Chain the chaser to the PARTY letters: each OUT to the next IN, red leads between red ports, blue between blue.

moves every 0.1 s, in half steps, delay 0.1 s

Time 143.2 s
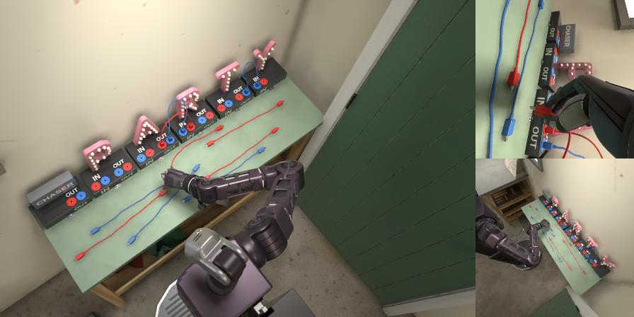C565 R482838386485572568401488491008t512528605i521549606m506547605r491536547l482535542e576799372

hold
hold
R497500501
hold
hold
hold
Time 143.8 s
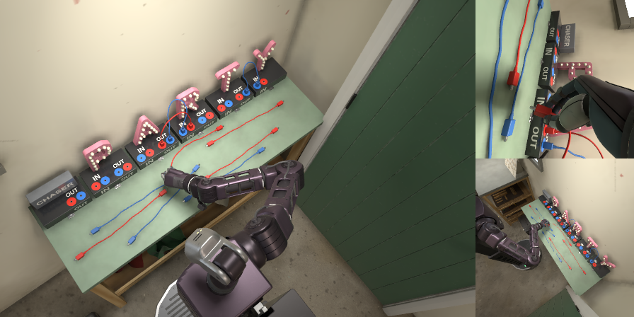C565 R481838386485572568401488491008t512528605i521549606m506547605r491536547l482535542e576799372

B500501500
B500508500
B500521500
R495498496 B500536500
B500548500
B500556500
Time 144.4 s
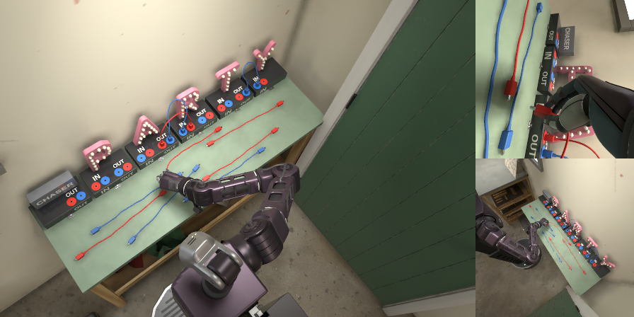C565 R473838380485572568401487491008t512528605i521549606m506547605r491536547l482535542e565799364

B500561500
B500560500
B501554500
B501545500
B500533500
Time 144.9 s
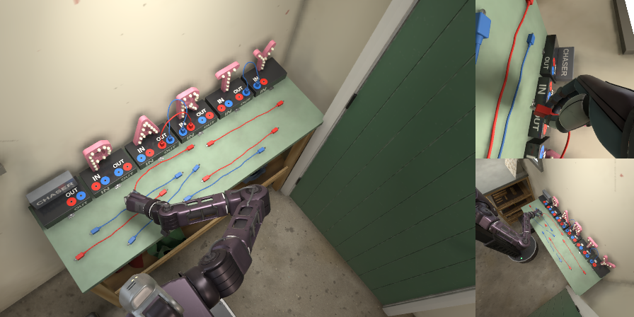C565 R449837361485572568401488491008t512528605i521549606m506547605r491536547l482535542e542799346

B500519500
hold
R506500502500500500500
hold
hold
